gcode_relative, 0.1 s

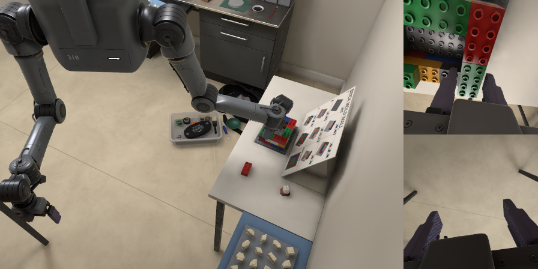R 469 -206 157, 0 0 -100, 0 -100 0, 94. L -29 645 67, -7 -14 -99, 89 -45 0, 40. Base. Camera 877 394 1193, -62 -4 -79, -5 100 -1

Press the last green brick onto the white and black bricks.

T2 G91 G1 X0.0 Y0.1 Z2.8
